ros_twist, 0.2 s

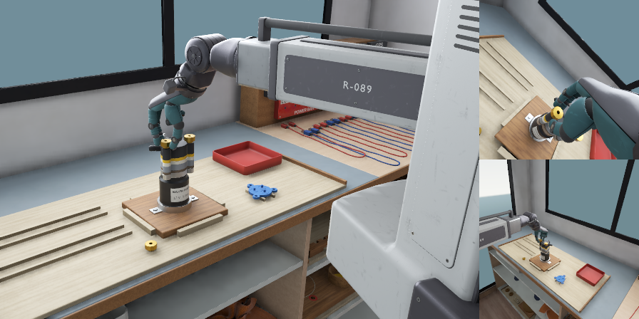R 594 347 198, -1 -1 -100, 86 51 -2, 26, tips 14 28 121, 23 67 123, 7 70 123, -8 29 65, -17 31 57. Base. Camera -399 533 572, 87 -31 -38, -32 -95 3

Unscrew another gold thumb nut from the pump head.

twist: {linear: {x: 0.007, y: 0.000, z: 0.003}, angular: {x: -0.01, y: -0.03, z: -2.15}}
gripper: {position: 0.026}
thumb: {thumb_x: 0.000, thumb_y: 0.000, thumb_z: 0.000}
index: {index_x: 0.000, index_y: 0.000, index_z: 0.000}
middle: {middle_x: 0.000, middle_y: 0.000, middle_z: 0.000}
ring: {ring_x: 0.000, ring_y: 0.000, ring_z: 0.008}
little: {little_x: 0.000, little_y: 0.000, little_z: 0.009}
cmd_vel: {linear: {x: 0.000, y: 0.000}, angular: {z: 0.00}}
